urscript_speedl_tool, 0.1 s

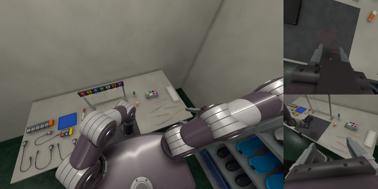R 278 643 281, -65 59 48, 55 -6 83, 94. L -143 922 308, -23 85 47, 91 1 41, 48. Camera 1830, 0 82 57, 100 0 0

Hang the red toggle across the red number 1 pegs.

speedl(in_tool([0.000, 0.000, 0.000, 0.00, 0.00, 0.00]), a=5) # right
rq_move(0) # right
speedl(in_tool([-0.103, 0.063, 0.152, 0.00, 0.00, 0.00]), a=5) # left
rq_move(125) # left
